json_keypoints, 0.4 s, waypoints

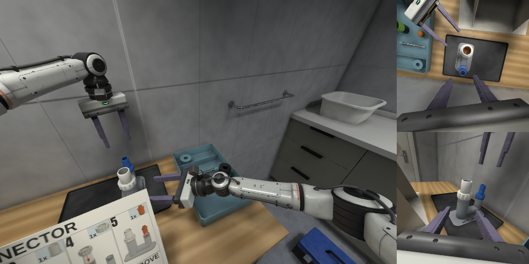R 496 168 109, 16 94 -31, 99 -17 0, 78. L 600 302 257, 0 0 -100, -67 74 0, 63. Base. Camera 160 0 567, 85 0 -53, 0 -100 0
{"right": {"points": [477.1, 55.0, 146.3, 448.1, 175.7, 109.4, 544.5, 159.3, 109.4]}, "left": {"points": [600.4, 302.3, 376.6, 572.3, 332.8, 256.7, 627.7, 271.7, 256.5]}, "base": [0.0, 0.0, 0.000]}

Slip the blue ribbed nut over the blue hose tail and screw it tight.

{"done": true}
